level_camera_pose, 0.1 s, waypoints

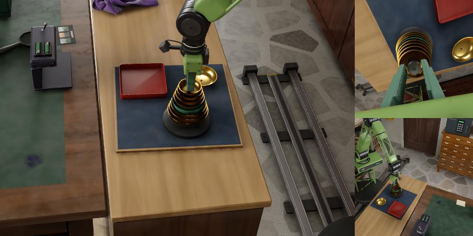R 94 1164 1261, 0 100 0, -3 0 100, 32. Camera 1332, 4 72 70, 100 -5 0
R523791565500600500497500600032

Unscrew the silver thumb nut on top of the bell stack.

R524791565500600500497500600032
